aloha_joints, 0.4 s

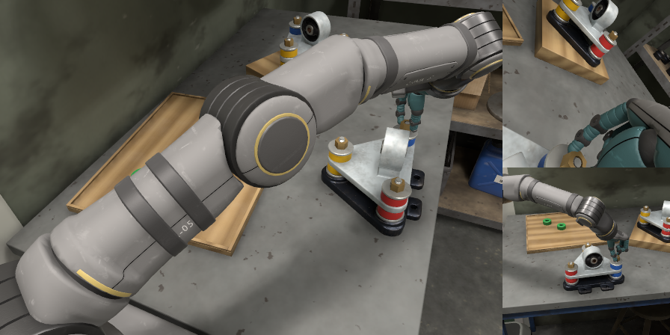R joints 27 62 -14 37 47 65 -68, 626 -241 99, 0 0 -100, 92 39 0, 2, tips 5 28 105, 21 49 105, 6 37 60. Torso joints 532. Base. Camera 12 -246 516, 66 34 -67, 41 -91 -6
[0.469, 1.078, -0.247, 0.649, 0.817, 1.131, -1.195, 0.02, 0.005, 0.028, 0.105, 0.021, 0.049, 0.105, 0.006, 0.037, 0.060, 0.532, 0.000, 0.000, 0.000]

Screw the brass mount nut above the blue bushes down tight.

[0.468, 1.076, -0.247, 0.653, 0.817, 1.129, -1.196, 0.00, 0.016, 0.039, 0.101, 0.015, 0.041, 0.101, 0.006, 0.036, 0.059, 0.532, 0.000, 0.000, 0.000]
